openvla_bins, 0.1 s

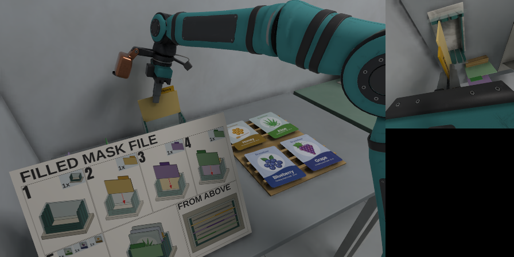R -127 -103 770, -23 86 46, 33 52 -79, 3. Camera 527, -5 -82 -56

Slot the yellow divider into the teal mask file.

130 133 132 128 125 132 0
